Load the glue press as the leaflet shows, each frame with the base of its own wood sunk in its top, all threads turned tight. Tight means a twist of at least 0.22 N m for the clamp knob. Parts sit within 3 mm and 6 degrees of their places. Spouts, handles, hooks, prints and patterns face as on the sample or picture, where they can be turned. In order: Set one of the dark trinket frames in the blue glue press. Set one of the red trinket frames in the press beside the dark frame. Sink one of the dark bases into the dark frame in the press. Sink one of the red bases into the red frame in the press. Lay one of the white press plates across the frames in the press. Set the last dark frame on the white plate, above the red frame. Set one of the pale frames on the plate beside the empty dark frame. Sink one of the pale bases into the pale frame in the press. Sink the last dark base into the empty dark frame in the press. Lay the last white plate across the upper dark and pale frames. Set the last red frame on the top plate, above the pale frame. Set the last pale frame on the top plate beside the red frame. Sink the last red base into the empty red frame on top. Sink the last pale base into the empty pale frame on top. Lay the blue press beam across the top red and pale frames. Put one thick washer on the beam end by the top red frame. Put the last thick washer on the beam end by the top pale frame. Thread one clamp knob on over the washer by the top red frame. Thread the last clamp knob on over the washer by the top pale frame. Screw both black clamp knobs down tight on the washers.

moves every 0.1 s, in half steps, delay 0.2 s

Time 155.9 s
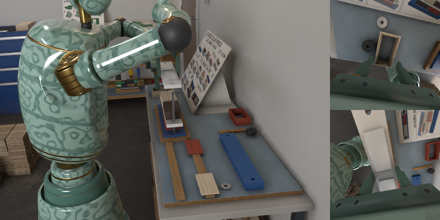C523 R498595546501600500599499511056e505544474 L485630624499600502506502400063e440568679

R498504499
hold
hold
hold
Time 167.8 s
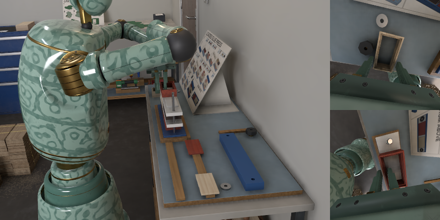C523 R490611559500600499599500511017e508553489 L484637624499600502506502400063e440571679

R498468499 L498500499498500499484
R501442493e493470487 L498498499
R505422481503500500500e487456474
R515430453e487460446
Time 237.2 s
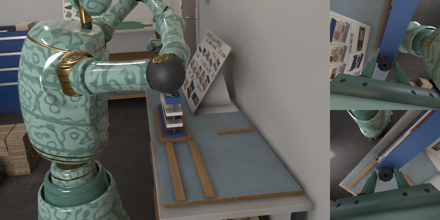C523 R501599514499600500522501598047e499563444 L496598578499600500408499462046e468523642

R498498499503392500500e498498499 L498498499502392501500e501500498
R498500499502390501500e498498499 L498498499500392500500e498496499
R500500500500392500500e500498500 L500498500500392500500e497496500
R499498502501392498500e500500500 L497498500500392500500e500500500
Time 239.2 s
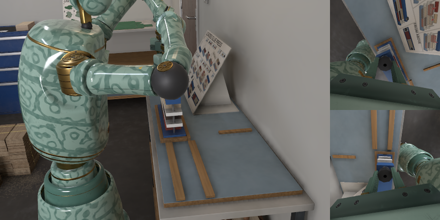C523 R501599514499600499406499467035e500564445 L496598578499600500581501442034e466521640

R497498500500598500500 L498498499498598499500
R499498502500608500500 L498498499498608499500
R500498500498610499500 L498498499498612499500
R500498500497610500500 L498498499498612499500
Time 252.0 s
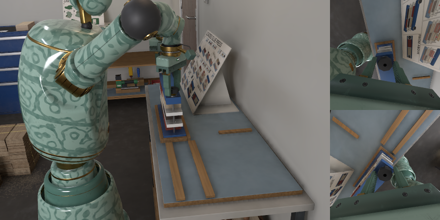C523 R501599514499600499463499407047e487531444 L496599578499600500599501483046e484564646

R500500500500398500500 L497498500500448500500
R500500500500398500500 L497500500500448500500
R498500499500400500500 L498500499500450500500
R497498500500398500500 L500498500500450500500
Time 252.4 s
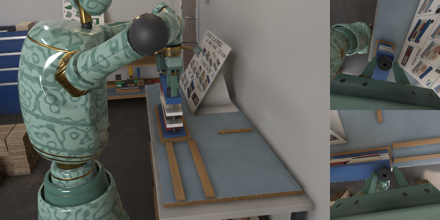C523 R501600514499600500540500408047e490539442 L496599578499600500598501522046e483559647

R497498500501398498500 L499498502499450502500
R500500500501398498500e517540498 L497498500500450500500
R500500500500400500500 L498498499500450500500
R498500499500404500500 L500500500500452500500
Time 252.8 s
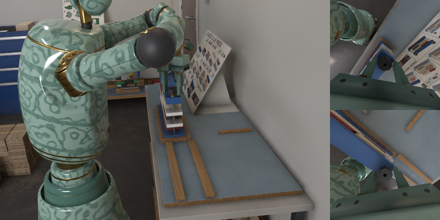C523 R501599514500600500596500473047e494547442 L496599578499600500579501562046e481554648

R497500500500420500500 L500500500500462500500
R498500499500442500500 L498498499500472500500
R500500500500470500500 L497498500500486500500
hold
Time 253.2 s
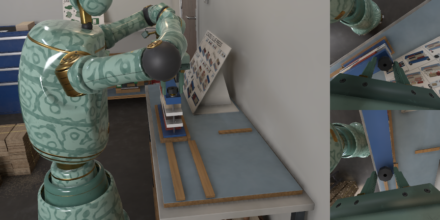C523 R501599514499600500596501529047e496553442 L496599578499600500558501581046e480551648

R497498500
R498498499500500500477 L500498500500500500477
hold
hold
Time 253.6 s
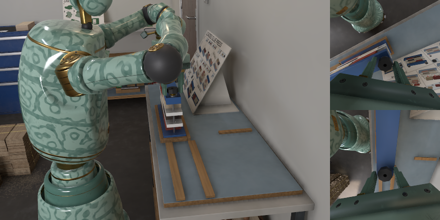C523 R501599514499600500593501537036e496554442 L496599578499600500555501583034e480551648

hold
R497500500500504500500 L498500499500502500500
R497500500500520500500 L498500499500508500500
R497500500500542500500 L498500499500518500500
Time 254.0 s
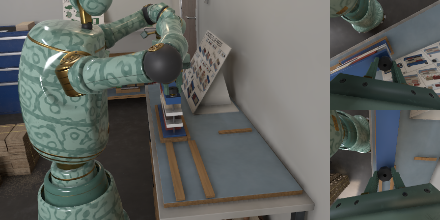C523 R501599514499600500593501536035e496554442 L496599578499600500555501583034e480551648

R497500500500568500500 L498500499500528500500
R497500500500588500500 L498500499500536500500
R497500500499594502500e491476498 L498500499500538500500
R499500502499596502500 L498500499498540499500
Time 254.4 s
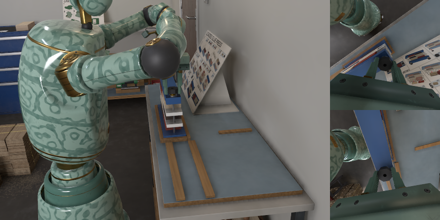C523 R501599514499600500599501490035e494549442 L496599578499600500570501572034e481553648

R499500502499596502500 L498500499498540499500
R499500502499598502500 L498500499498540499500
R500500500499598502500 L498500499498542499500
R500498500499594502500 L498500499498540499500
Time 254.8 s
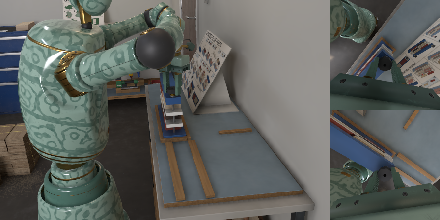C523 R501600514500600500567500426035e492542442 L496599578499600500587501549034e482556648

R500498500499578502500 L498500499498532499500
R500498500499556502500 L498500499498526499500
R500498500499532502500
R500498500500514500500 L498500499500508500500
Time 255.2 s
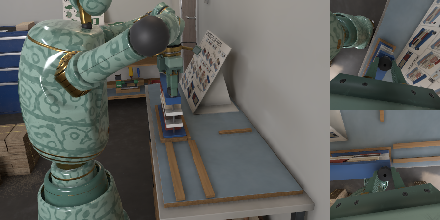C523 R501600514499600500518500402035e489537443 L496599578499600500596501529034e482559647

L498500499500506500500
hold
R500498500500506500523 L498500499500506500523
hold
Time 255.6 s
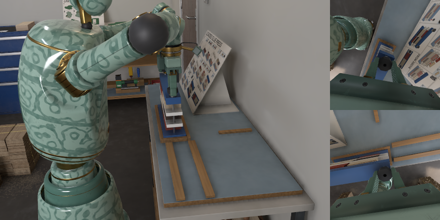C523 R501600514499600500514500401035e489536443 L496599578499600500596501527034e483559647

hold
hold
R497498500500500500500 L499496502
R497486500 L499484502
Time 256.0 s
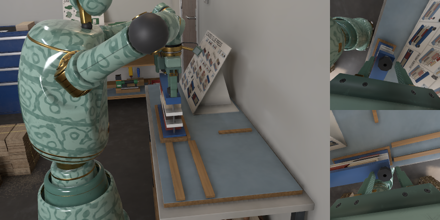C523 R501599514499600500512500401058e489536443 L496599578499600500597501525057e483559647

R498470499 L499470502
R499452494 L498452506
R501440483 L497442516
R501452460 L497454539
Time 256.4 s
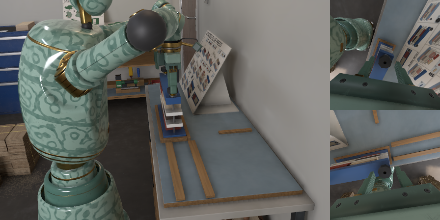C523 R501593514499600500512500401058e487533443 L496592578499600500597501525057e481554647

R503474438 L495472560
R505488430 L495486570
R507494431 L493494569e451500551
R504498444 L493496553e457496540
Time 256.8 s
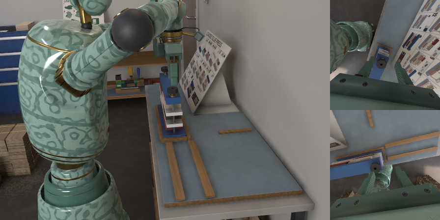C523 R502586502499600500512500401058e479534433 L496585590499600499597501525057e473551656

R502498463 L497498536
R501500480 L498500519
hold
hold
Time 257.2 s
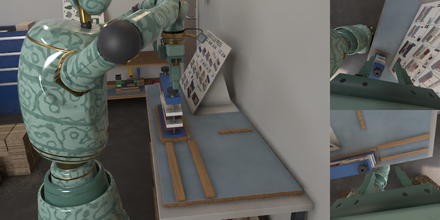C523 R503586493499600500512500401058e474537427 L495585599499600500597501525057e467551663

hold
hold
hold
hold
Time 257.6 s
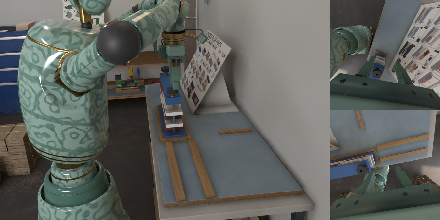C523 R503586493499600499512500401058e474537427 L495585599499600500597501525057e467551662

hold
hold
hold
hold
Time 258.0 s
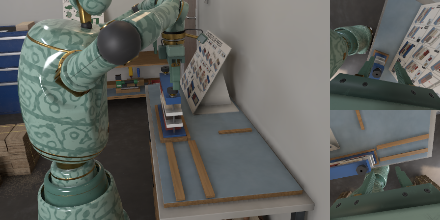C523 R503586493499600499512500401058e474537427 L495585599499600500597501525057e467551662

done
